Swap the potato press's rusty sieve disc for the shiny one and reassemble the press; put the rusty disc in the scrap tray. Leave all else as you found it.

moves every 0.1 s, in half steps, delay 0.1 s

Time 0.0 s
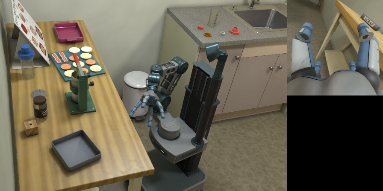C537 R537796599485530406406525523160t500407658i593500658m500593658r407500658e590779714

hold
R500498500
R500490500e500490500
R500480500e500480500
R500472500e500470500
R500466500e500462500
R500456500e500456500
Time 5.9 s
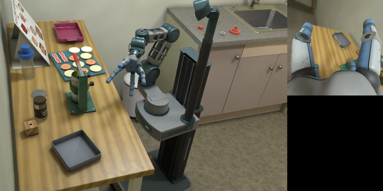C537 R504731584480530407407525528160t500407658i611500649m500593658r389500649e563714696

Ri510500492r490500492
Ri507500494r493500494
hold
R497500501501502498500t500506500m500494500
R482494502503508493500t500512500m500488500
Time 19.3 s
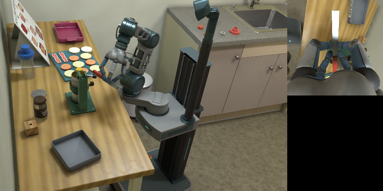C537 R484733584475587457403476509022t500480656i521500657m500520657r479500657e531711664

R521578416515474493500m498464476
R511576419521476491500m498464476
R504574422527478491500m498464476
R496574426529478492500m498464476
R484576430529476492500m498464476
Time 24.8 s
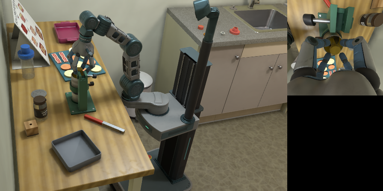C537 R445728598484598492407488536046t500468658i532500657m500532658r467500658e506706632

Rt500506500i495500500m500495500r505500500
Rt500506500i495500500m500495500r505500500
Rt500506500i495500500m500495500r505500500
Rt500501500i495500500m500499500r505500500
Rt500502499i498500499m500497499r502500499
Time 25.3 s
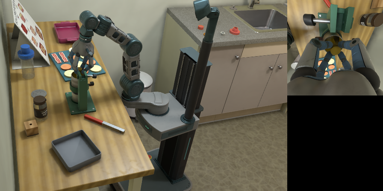C537 R445728598484598492407488536030t500477658i525500658m500526658r475500658e506706632

Rt500511495i485500493m500484493r515500493
Rt500520489i473500484m500471484r528500484
R502498501t500525485i465500477m500463476r536500477
R504486501499500504500i466500478m500464477
R507472505497500507500t500523487
R514456507493500512500r534500478
R518446509489500517500
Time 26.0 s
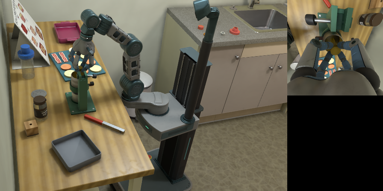C537 R446725598482598491408486536026t500479657i522500657m500524657r477500657e507706632

R520440510489500519500
R517440511491500518500
R514448507492500516500
R511460506493500512500
R509476505495500507500
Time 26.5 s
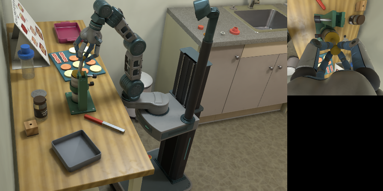C537 R449712600468593483410476537026t500479657i522500657m500524657r477500657e512706634

hold
hold
hold
hold
R514498507
R534498517502498501500
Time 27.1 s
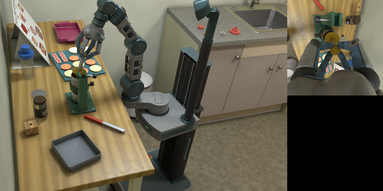C537 R451708601464591480411474538026t500479657i522500657m500524657r477500657e512706634

R563498530501496503500
R586500532498494506500e578512555
R589514512494492504500
R581532490494492500500
R564560473498492493500
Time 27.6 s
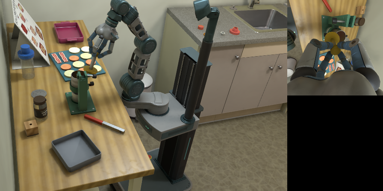C537 R467709606462590478411471535026t500479657i522500657m500524657r477500657e528708644

R550584470504492489500
R536598473508492484500
R528604472511492481500
R514606475517492477500
R503604482521492478500
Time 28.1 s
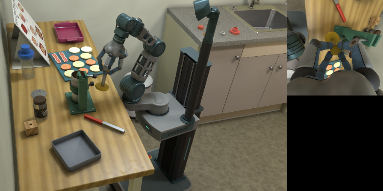C537 R479728600471593479407478529026t500479657i522500657m500524657r477500657e539714650

R496590488517494483500
R498570493511496489500
R501544496
R501526498t500517492i474501486m500471484r527501485e505502498
R500512500t500506498i491500496m500490496r510500496e504502501
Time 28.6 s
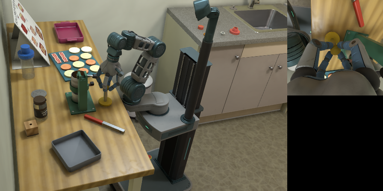C537 R480752596486599491403488521026t500479657i522500656m500524657r477500657e539713646

Rt500499500i501500500m500501500r499500500e499500502
Rt500497500i503500500m500503500r497500500
Rt500495500i504500500m500505500r495500500
Rt500489500i510500500m500509500r490500500
Rt500489500i510500500
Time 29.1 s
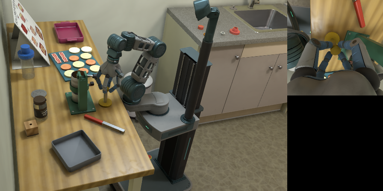C537 R480753596486599491403488521033t500476657i526500657m500527657r474500657e540714646

Rt500494500i506500500m500504500r495500500
hold
Ri499500500m500499500
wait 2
R502482501
R503462503t500494500i507500500m500507500r494500500
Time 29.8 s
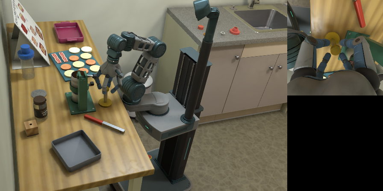C537 R480753596486599491403488521048t500466657i533500657m500533658r466500657e540714647

R500438513497502503500t500482500i519500500m500519500r482500500
R493424523493506506500t500477500i523500500m500523500r477500500
R478426541489508513500i518500500
R461436554487510518500
R437444547489510517500
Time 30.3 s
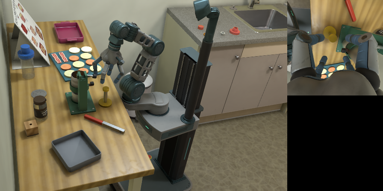C537 R478738600481597487404485525090t500445657i553500657m500554658r447500657e537713649

R421450528492510510500
R410460500494510500500
R406466482495510492500
R409476468496510483500
R416488462497508480500
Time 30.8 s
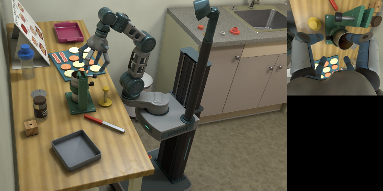C537 R457725605477595481408485536096t500443657i557500657m500557658r443500657e525707646

R440508471496506483500
R468522484495504490500
R489518494
hold
R499502497
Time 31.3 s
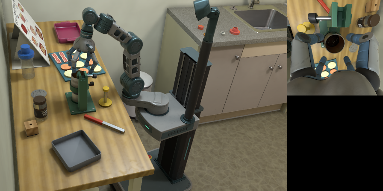C537 R446727600487597478408496539096t500443657i557500657m500557658r443500657e507706637

hold
hold
R499518497
R496536494
R496548492498500499500
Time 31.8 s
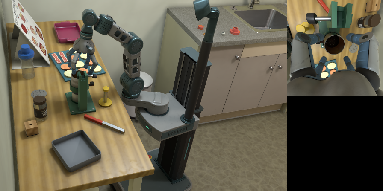C537 R446728599486597478408496539096t500443657i557500657m500557658r443500657e508706638

R496552492
R497542497
R499528497
R498514499
hold
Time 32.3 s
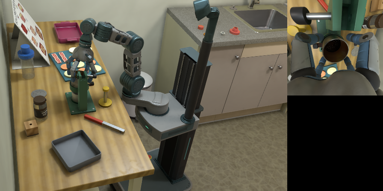C537 R445739598487597478408496539096t500442657i557500657m500557658r443500657e508706640

R500500500
Rt500505500i495500500m500495500r505500500
hold
Rt500505500i495500500m500495500r505500500
Rt500505500i495500500m500495500r505500500
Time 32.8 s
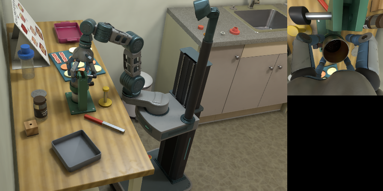C537 R445740598487597478408496539088t500447657i554500657m500553658r446500657e508706640

Rt500505500i495500500m500495500r505500500
Rt500505500i495500500m500495500r505500500
Rt500505500i500500501m500495500r500500501
Rt500505500m500499500r499500500
Rt500508498i485500497m500485497r515500497
Rt500517495i470500491m500470491r531500491
R500498500t500525491i460500484m500458483r541500484
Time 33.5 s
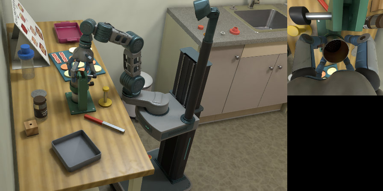C537 R445740598487597478408496539077t500453658i551500658m500549658r449500658e508706640

R500490500i462500486m500460484r540500485
R500480500
R500472500
R500470500
R500478500
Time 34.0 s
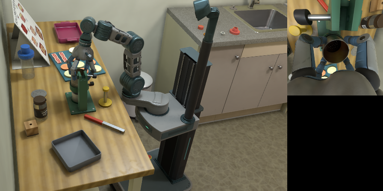C537 R445737598487597478408497539074t500455656i547500657m500547657r452500657e508706639

hold
hold
hold
R505486510502502505500
R512472524502506511500
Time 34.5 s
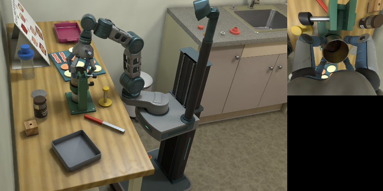C537 R445734598487597478408496540074t500455656i547500657m500547657r452500657e508706638

R524474545497510520500e564500552
R532488563491512529500e593508578
R538500581490514533500e612522589
R543512585492516531500i463501486m499460484r539501485e617536582
R540536581495516519500i463501486m499460484r539501485e595540576
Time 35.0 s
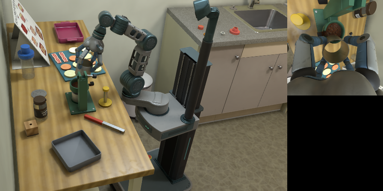C537 R452730613463590476416478549074t500455656i547500657m500547657r452500657e527708653

R536558575498516506500i463501486m499460484r539501485e567534572
R522564555501512492500i463501486m499460484r539501485e527512566
R512556537503510486500i463501486m498460484r539501485e497490565
R506552524503508482500i463501486m498460484r539501485e490468556
R509556521504508478500i463501487m498460484r539501485e498464533
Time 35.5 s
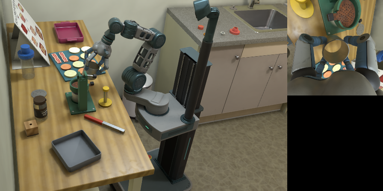C537 R458744627460590481422478559074t500455656i547500657m500547657r452500657e540713672

R514564520503508469500i463501487m498460484r539501485e493468502
R512566513503506469500i463501487m498460484r539501485
R508566514498506476500i463501487m498460484r539501485
R505554510497504486500i463501487m498460484r539501485
R502538505i463501487m498460484r539501485
